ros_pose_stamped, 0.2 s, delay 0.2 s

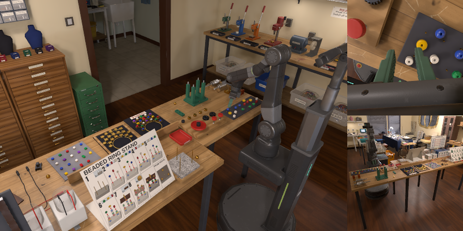R 424 -75 107, 12 11 -99, 47 -88 -4, 29. Base. Camera -469 1263 1065, 61 -55 -56, -66 -75 1
pose: {position: {x: 0.4239, y: -0.0753, z: 0.1071}, orientation: {x: -0.967, y: -0.241, z: -0.070, w: 0.037}}
gripper: {position: 0.0293}
base: {forward: 0.0000, left: 0.0000, turn_left: 0.000}

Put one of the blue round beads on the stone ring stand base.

pose: {position: {x: 0.4478, y: -0.1766, z: 0.0657}, orientation: {x: -0.978, y: -0.210, z: -0.011, w: 0.004}}
base: {forward: -0.0001, left: 0.0000, turn_left: 0.000}
